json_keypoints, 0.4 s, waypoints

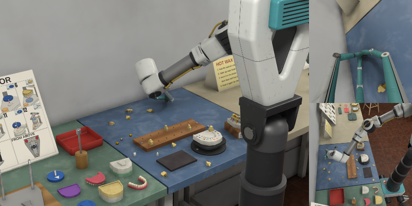R 768 -247 26, 41 -62 -67, -37 56 -74, 1, tips 0 0 197, 10 4 198, -10 2 198. Base. Camera -753 878 869, 74 -52 -42, -58 -82 -1
{"arm": {"points": [718.4, -173.1, 106.0, 772.1, -252.8, 33.4, 764.2, -241.2, 17.8], "thumb": [0.0, 0.0, 196.7], "index": [9.8, 4.0, 198.4], "middle": [-10.0, 1.8, 198.1]}, "base": [0.0, 0.0, 0.000]}

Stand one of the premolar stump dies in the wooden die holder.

{"arm": {"points": [718.1, -174.0, 107.2, 771.6, -253.3, 34.0, 764.0, -242.2, 19.2], "thumb": [0.0, -2.0, 197.5], "index": [5.4, 3.2, 197.0], "middle": [-4.4, 2.7, 196.7]}}
